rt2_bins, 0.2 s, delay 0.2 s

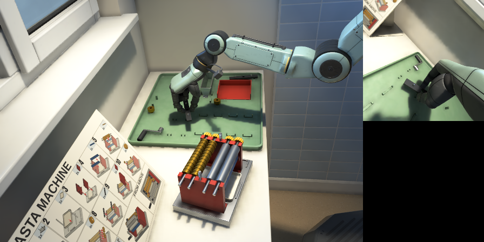R 618 410 67, 4 -4 -100, 53 85 -1, 4, tips 19 39 148, 21 70 150, 8 53 77, -13 50 68. Base. Camera -211 913 720, 70 -40 -59, -56 -82 -11

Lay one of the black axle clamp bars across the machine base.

0 117 137 136 129 129 137 255 128 128 128 128 128 128 128 128 128 128 128 128 128 128 128
